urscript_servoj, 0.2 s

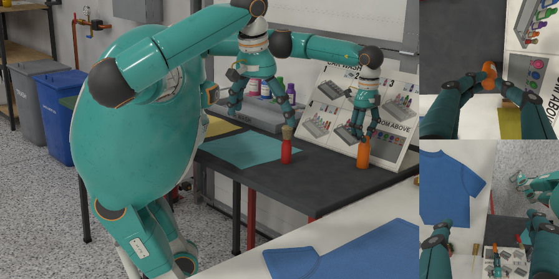R joints -48 92 97 115 -60 103 66, 289 -429 1115, 14 16 -98, -77 63 0, 126, tips 0 -75 146, 12 74 147, -12 74 147. L joints 107 24 -76 45 -89 88 80, 626 29 904, 1 -1 -100, 80 60 1, 15, tips 0 18 145, 12 -12 146, -12 -17 147. Torso joints 437. Base. Camera 218 -1568 1468, -3 94 -34, 100 3 -1
servoj([-0.8330, 1.6035, 1.6858, 2.0142, -1.0451, 1.7918, 1.1515]) # right
rq_move(0) # right
set_thumb([0.000, -0.075, 0.146]) # right
set_index([0.012, 0.074, 0.147]) # right
set_middle([-0.012, 0.074, 0.147]) # right
servoj([1.8752, 0.4231, -1.3248, 0.7939, -1.5472, 1.5272, 1.4029]) # left
rq_move(226) # left
set_thumb([0.000, 0.018, 0.145]) # left
set_index([0.012, -0.012, 0.146]) # left
set_middle([-0.012, -0.017, 0.147]) # left
set_torso([0.437])
set_base([0.000, 0.000, 0.0000])

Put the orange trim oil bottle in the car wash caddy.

servoj([1.8807, 0.4256, -1.3229, 0.7956, -1.5448, 1.5330, 1.4035]) # left
rq_move(255) # left
set_thumb([0.000, -0.001, 0.137]) # left
set_index([0.012, 0.000, 0.141]) # left
set_middle([-0.012, 0.000, 0.140]) # left
set_base([0.000, 0.000, 0.0001])
